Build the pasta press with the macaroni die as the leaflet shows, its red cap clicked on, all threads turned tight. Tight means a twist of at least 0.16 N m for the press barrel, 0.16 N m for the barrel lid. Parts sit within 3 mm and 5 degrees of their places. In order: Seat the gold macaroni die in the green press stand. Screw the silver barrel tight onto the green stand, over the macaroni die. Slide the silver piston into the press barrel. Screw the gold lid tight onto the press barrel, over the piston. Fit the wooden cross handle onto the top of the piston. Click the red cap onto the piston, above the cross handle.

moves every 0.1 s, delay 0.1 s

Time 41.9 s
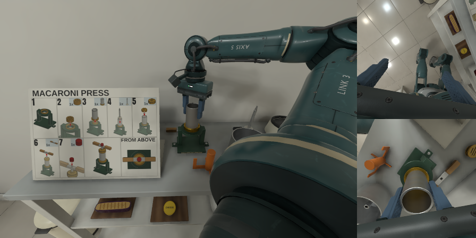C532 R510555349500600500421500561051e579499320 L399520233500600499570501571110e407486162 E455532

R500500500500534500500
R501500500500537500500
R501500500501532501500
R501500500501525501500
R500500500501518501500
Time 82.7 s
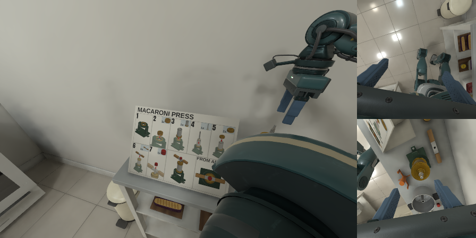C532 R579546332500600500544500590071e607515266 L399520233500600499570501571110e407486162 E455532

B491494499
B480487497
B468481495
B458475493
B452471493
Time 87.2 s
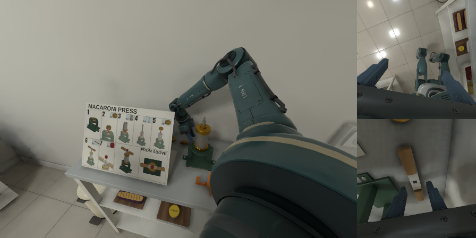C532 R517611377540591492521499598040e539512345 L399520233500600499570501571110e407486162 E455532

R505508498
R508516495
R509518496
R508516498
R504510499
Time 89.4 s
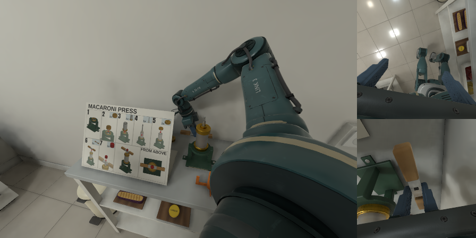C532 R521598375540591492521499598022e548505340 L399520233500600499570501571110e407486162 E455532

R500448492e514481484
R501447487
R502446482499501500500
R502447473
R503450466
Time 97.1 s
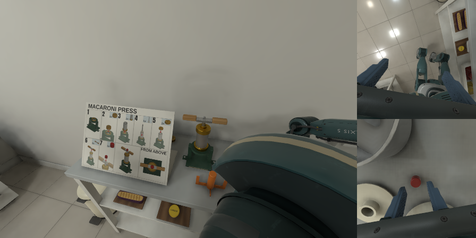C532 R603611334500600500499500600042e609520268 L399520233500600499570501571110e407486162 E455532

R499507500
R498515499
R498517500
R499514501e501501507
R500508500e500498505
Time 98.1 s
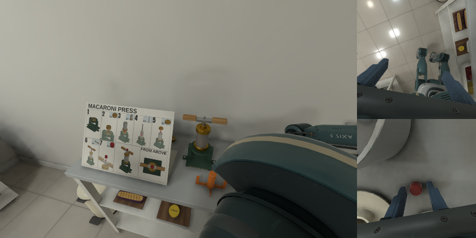C532 R602618334500600500499500600042e609521271 L399520233500600499570501571110e407486162 E455532

R500500500500500500460
hold
hold
hold
R500498500
R499488500
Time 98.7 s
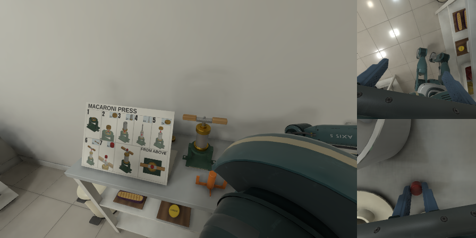C532 R602618334500600500499500600023e609521271 L399520233500600499570501571110e407486162 E455532

R498476501
R492462506e496488491
R486452512e496487494
R479448518
R473448522
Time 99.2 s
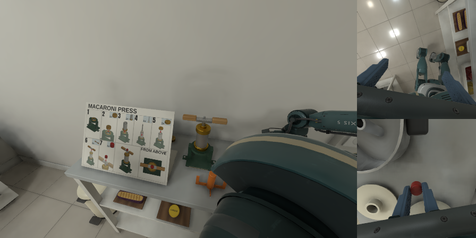C532 R599602336500600500499500600023e607515268 L399520233499600499570501571110e407486162 E455532

R469448525
R467449525e495489520
R462452523e495491522
R457455520e495493525
R452458515e498502529
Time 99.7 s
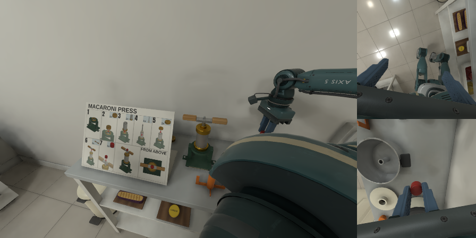C532 R581573349501600500499500600023e604507278 L399520233500600499570501571110e407486162 E455532

R448463510e496502531
R443469505e491496532
R440474501e485487531
R438478497e481483530
R437483494
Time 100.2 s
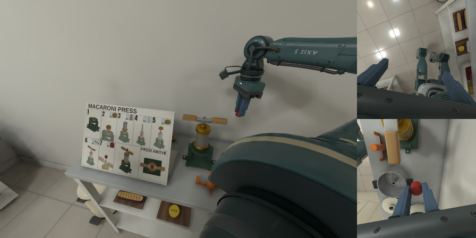C532 R555555353501600500499500600023e599504294 L399520233499600499570501571110e407486162 E455532

R439489493500500501500
R445496494
R463507496
R483515499
R494511500
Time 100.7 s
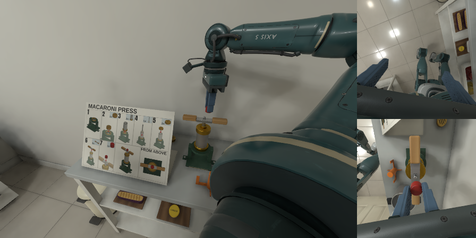C532 R523550349501600500499500600023e587496309 L399520233500600499570501571110e407486162 E455532

R498504500
R500501500
hold
hold
R499503500
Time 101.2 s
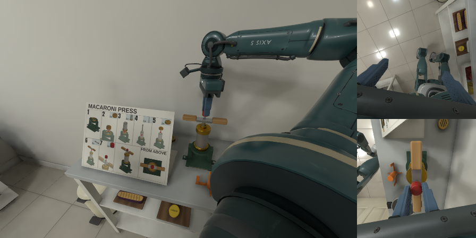C532 R522553349500600500499500600023e586497310 L399520233500600499570501571110e407486162 E455532

R499506500
R499507500
R500507500
R500504500
hold
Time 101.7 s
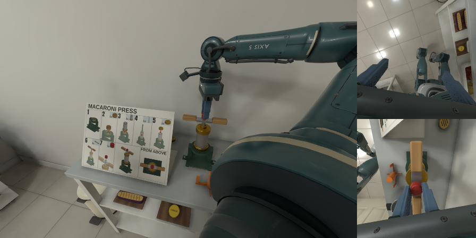C532 R522556349500600499499501600023e586498311 L399520233500600499570501571110e407486162 E455532

hold
R500504500
R500508500
R500509500
R500511500
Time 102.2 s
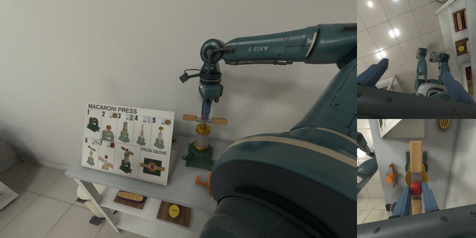C532 R522557350500600500499500600023e586498311 L399520233500600499570501571110e407486162 E455532

R500512500
hold
hold
R500506500
R500501499
R500498499
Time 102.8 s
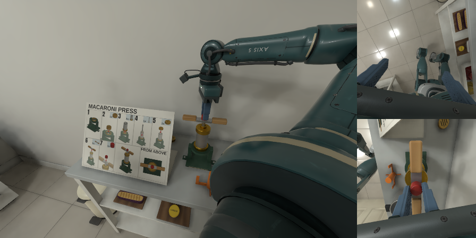C532 R522558350500600500499500600023e586498311 L399520233500600499570501571110e407486162 E455532

R500496499
hold
hold
hold
R500501500
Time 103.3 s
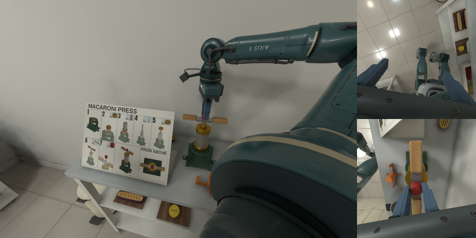C532 R522557349500600500499500600023e586498311 L399520233500600499570501571110e407486162 E455532

R500502500499500501510
R500502500500500501505
R500500499500500500500
hold
R500500500500500500508
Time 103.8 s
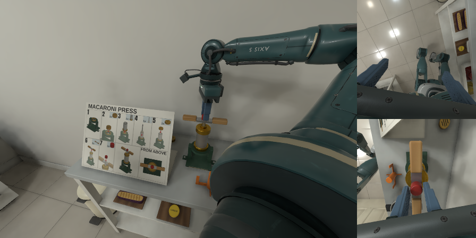C532 R522557349500600500499500600028e587498311 L399520233500600499570501571110e407486162 E455532

hold
hold
hold
R499499500500500500524
R500492500
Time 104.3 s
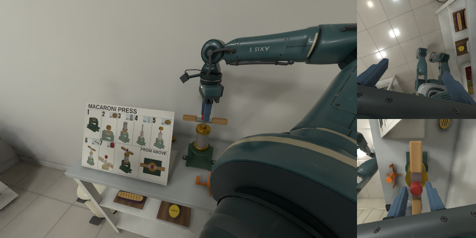C532 R522557349499600500499500600040e587498311 L399520233500600499570501571110e407486162 E455532

R500483499
R499472497
R499463495e496491494
R499460493
R498463492
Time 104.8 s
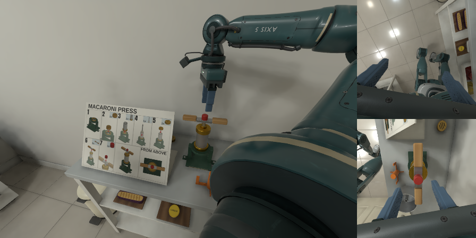C532 R521543348499600500499500600060e586495308 L399520233500600499570501571110e407486162 E455532

R498472494
R499483496
R500492499
hold
hold
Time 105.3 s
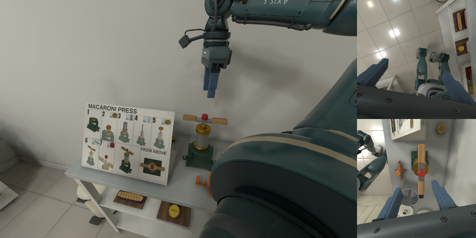C532 R521532346500600500499500600060e583490305 L399520233500600499570501571110e407486162 E455532

hold
hold
hold
hold
hold
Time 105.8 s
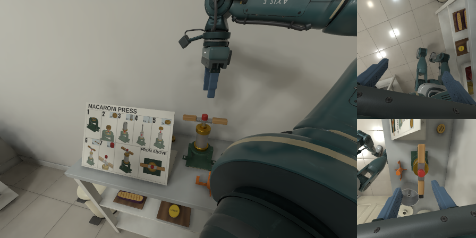C532 R521532346500600500499500600060e583490305 L399520233500600499570501571110e407486162 E455532

hold
hold
hold
hold
hold
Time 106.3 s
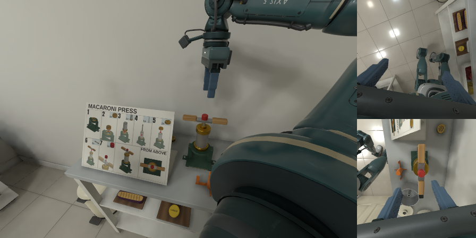C532 R521532346500600500499500600060e583490305 L399520233500600499570501571110e407486162 E455532

done
